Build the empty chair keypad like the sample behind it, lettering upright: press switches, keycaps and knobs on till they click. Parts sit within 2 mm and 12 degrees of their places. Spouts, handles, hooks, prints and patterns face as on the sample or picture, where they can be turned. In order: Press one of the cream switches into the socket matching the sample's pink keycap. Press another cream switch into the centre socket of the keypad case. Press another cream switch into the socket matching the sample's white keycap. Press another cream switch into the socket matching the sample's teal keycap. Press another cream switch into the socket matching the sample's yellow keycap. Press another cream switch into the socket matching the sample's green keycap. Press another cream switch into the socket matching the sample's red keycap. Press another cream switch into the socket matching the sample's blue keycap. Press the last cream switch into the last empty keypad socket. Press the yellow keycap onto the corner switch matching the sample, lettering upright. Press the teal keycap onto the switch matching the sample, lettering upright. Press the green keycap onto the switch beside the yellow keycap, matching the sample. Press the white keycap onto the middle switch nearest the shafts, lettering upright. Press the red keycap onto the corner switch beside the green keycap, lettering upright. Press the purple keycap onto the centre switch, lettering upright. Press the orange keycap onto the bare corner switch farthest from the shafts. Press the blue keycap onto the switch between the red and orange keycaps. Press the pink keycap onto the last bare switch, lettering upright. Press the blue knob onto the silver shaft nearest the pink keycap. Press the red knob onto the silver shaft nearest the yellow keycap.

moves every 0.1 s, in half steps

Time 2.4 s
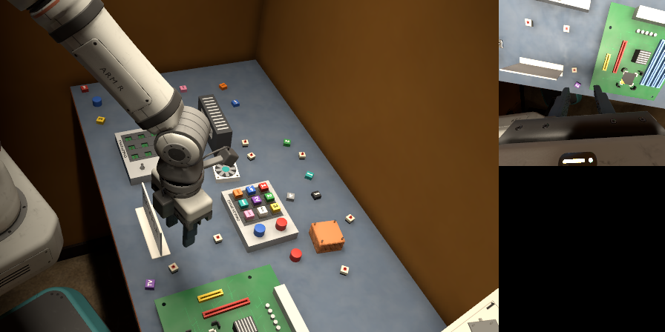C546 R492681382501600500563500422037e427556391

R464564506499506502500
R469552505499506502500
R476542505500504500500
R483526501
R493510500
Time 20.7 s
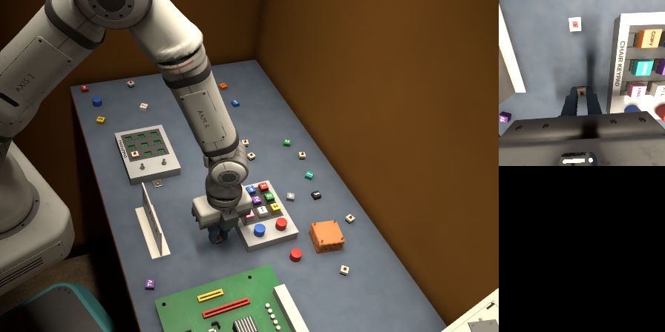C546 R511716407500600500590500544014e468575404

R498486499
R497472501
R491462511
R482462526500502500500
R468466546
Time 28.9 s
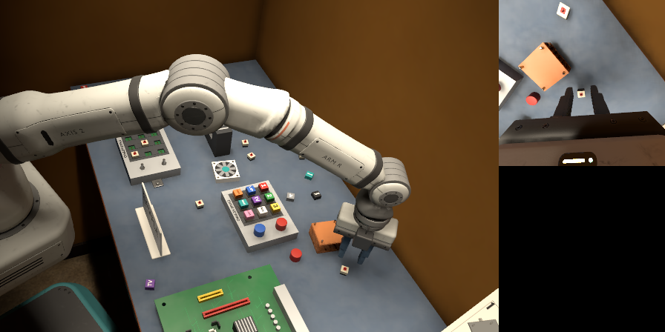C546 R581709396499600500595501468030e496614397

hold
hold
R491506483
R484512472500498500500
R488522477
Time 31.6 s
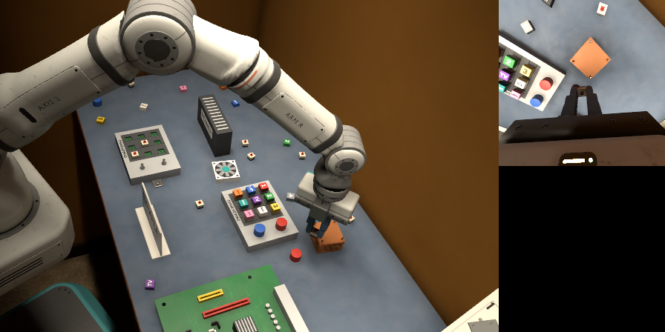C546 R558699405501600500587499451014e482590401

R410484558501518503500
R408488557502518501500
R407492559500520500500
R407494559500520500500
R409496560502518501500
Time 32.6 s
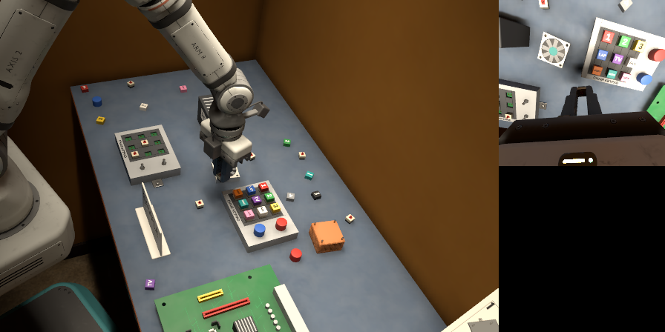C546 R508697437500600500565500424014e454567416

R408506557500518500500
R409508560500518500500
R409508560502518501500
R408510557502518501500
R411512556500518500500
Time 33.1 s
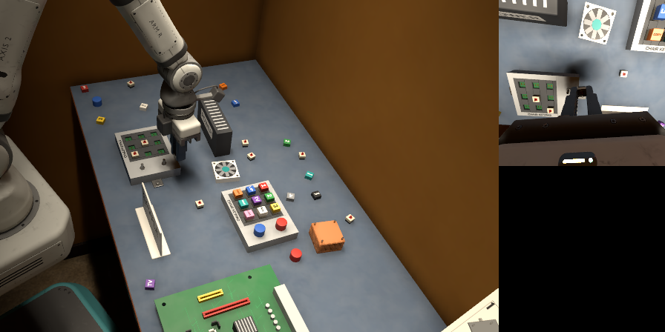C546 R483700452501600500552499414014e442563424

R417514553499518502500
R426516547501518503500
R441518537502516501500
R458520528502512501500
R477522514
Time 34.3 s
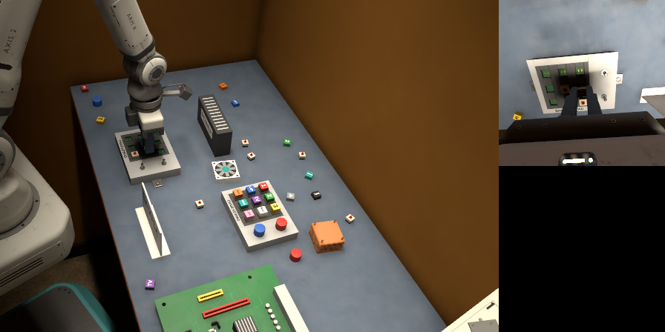C546 R467707463500600500539500408014e438565434

R500512500
R500520500
R500522500
R500514500
hold
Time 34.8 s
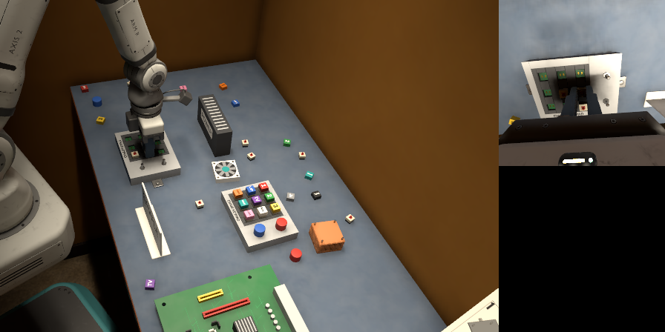C546 R467711463500600500539500408014e441567437

hold
R500508500
R500512500
R500518500
R500522500
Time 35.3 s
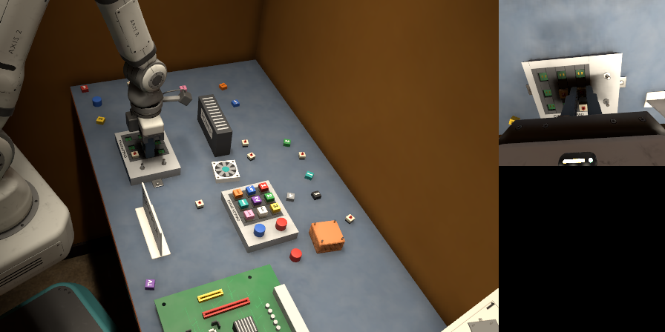C546 R467711463500600500539500408014e441567437

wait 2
R500522500
hold
R500520500
R500510500
R500500500
R500498500
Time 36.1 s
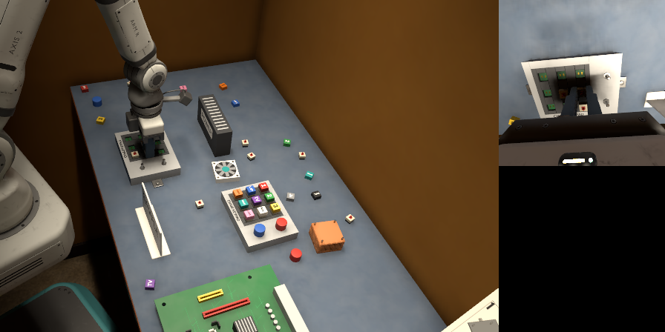C546 R467711463500600500539500408014e441567437

hold
hold
R500498500500500500510
R500498500500500500508
hold
hold
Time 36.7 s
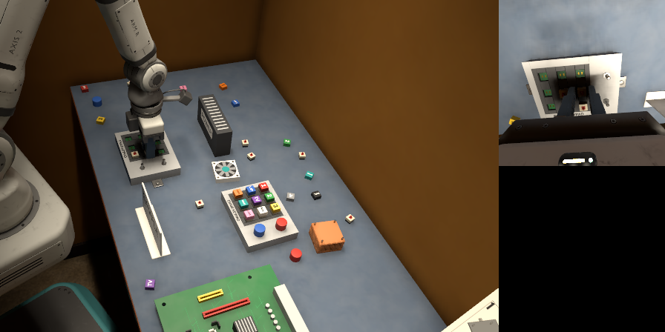C546 R467711463500600500539500408022e441567437

R500492500
R500480500
R507472492
R521472480
R541478466500500500508
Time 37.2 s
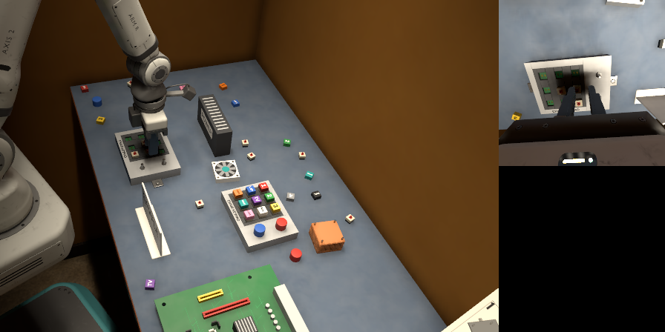C546 R470705460500600500539500408022e438564432

R555484454
R566490444
R573494436500498500500
R578500432
R579506433
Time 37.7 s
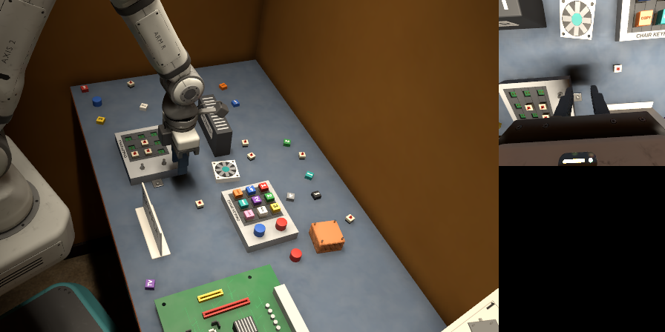C546 R489703444500600500540500408030e446564423

R574512439
R565516446
R553520455
R537524469500498500500
R520522482
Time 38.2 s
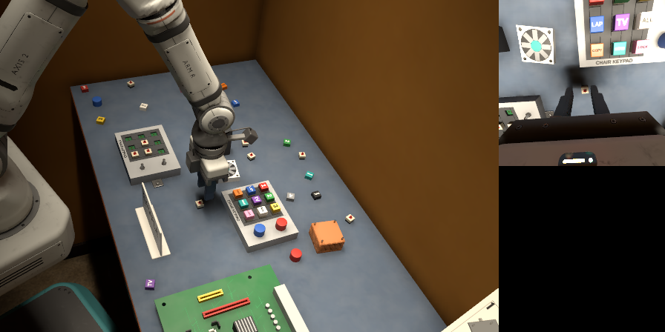C546 R503708432499600500541501409030e457570417

R510510492
hold
hold
R499500502
hold
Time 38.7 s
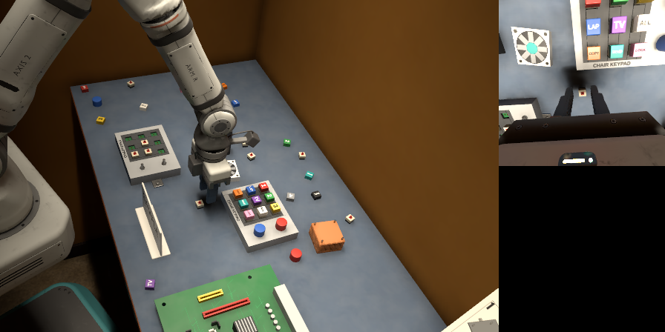C546 R504709432500600500541500409030e459571417

hold
hold
R499500502
hold
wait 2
R485504494500498500500
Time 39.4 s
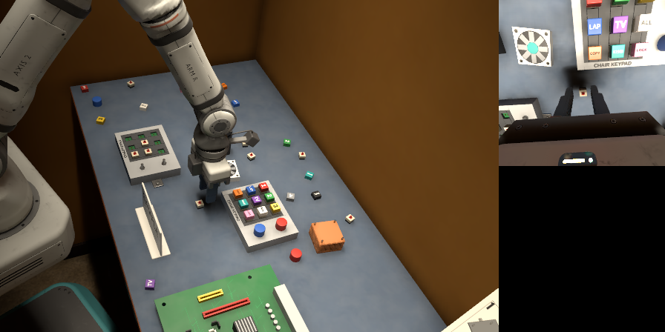C546 R504709432500600500541500409030e459571417

R473510486500494500500
R478522489
R493530496
R500528500
R500516500
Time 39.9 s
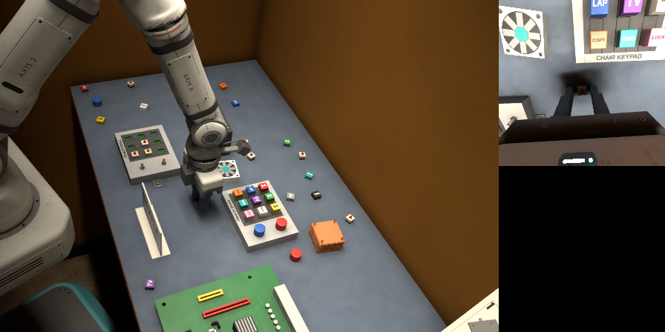C546 R500715430500600500543500410030e462573418

R498506499
R500502500
hold
R500500500500500500470
hold
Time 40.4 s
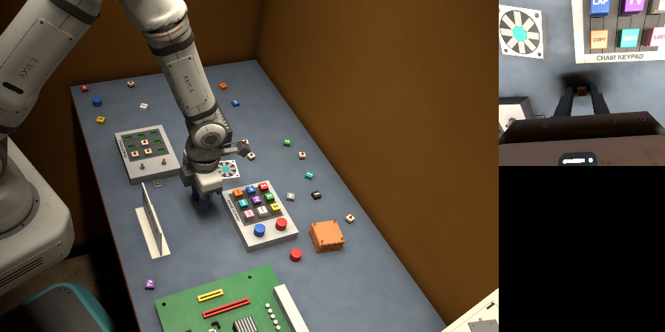C546 R500716430500600500543500410030e462573418

hold
hold
hold
hold
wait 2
R500486500
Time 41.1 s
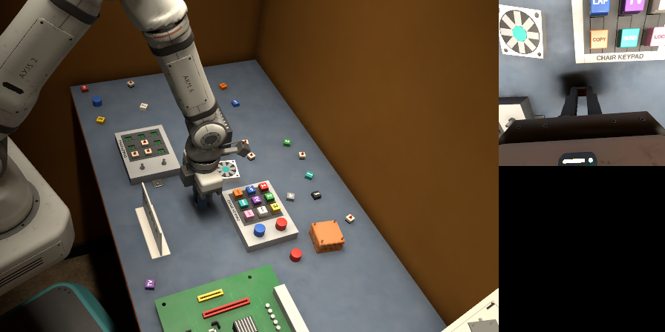C546 R500716430500600500543500410014e462573418

R499472502
R488462509
R476460521
R461462535500502500500
R445468549
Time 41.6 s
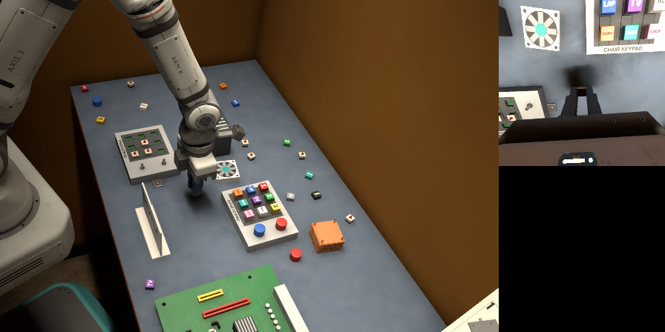C546 R495707434500600500543500410014e453567418

R431474557500502500500
R426480561500502500500
R425486563
R427490564501502503500
R424494564
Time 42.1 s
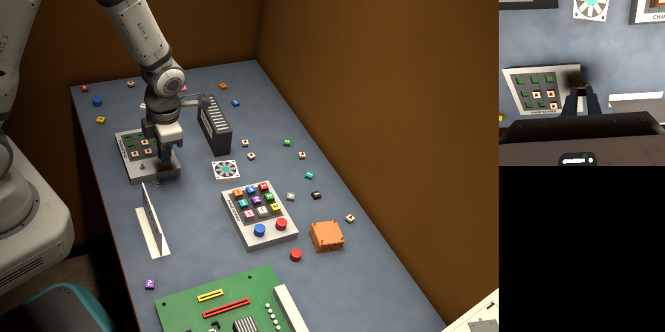C546 R476702451500600500541500409014e439562425

R424498564500502500500
R432502560
R439506552502502501500
R452514541
R465520531
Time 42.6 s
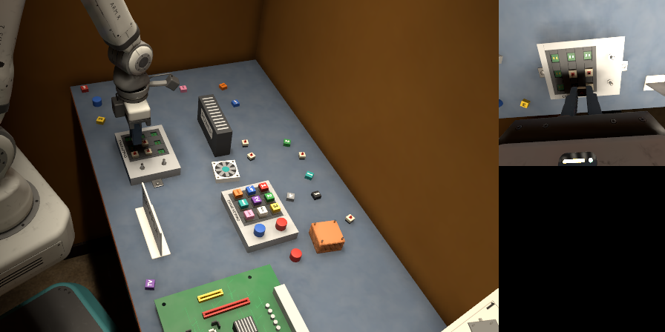C546 R458703465500600500539500408014e431562433

R484524516
R495522504500502500500
R500512500
R500504500500500500500
hold
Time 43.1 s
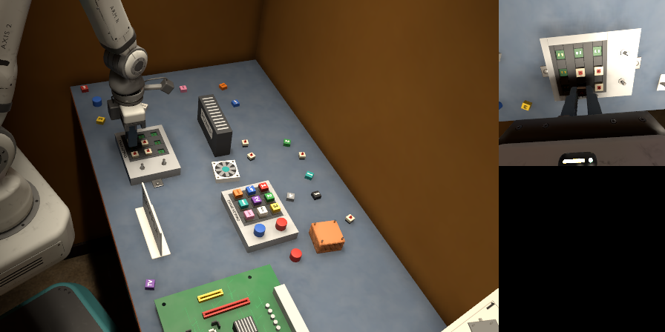C546 R456707467500600500539500408014e433564437

hold
hold
hold
R501498498
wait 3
R499506502
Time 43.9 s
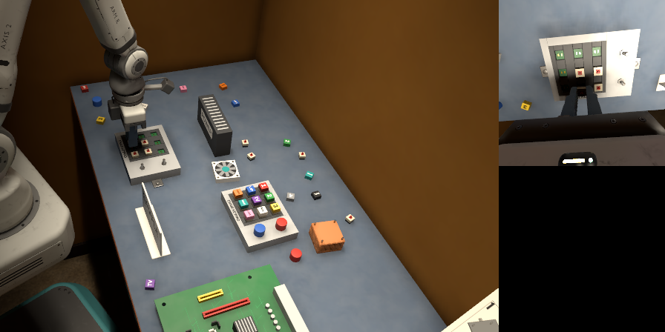C546 R456707467500600500539500408014e433564437

R499514502
R500520500
R500520500
R500512500
R500508500
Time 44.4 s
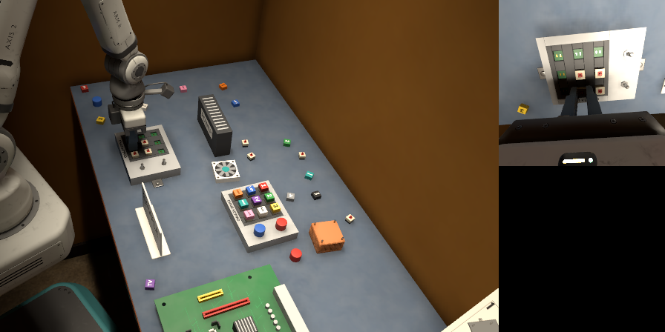C546 R456710467500600500539500408014e435566440

hold
hold
R500512500
R500518500
R500522500
R500526500
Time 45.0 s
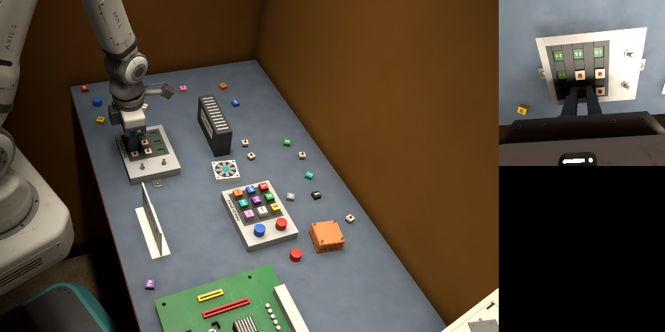C546 R456711467500600500539500408014e435566440

hold
hold
hold
R500510500
R500500500
R500496500
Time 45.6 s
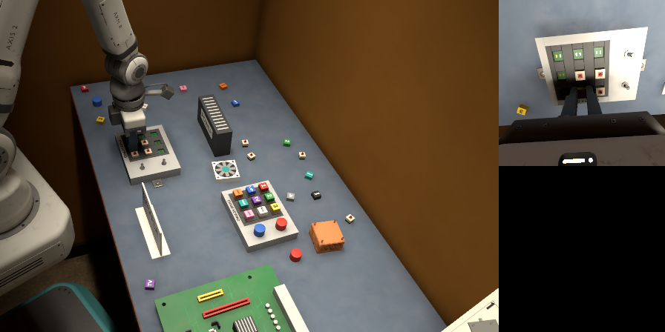C546 R456711467500600500539500408014e435566440

hold
hold
R500496500500500500510
R500496500500500500508
hold
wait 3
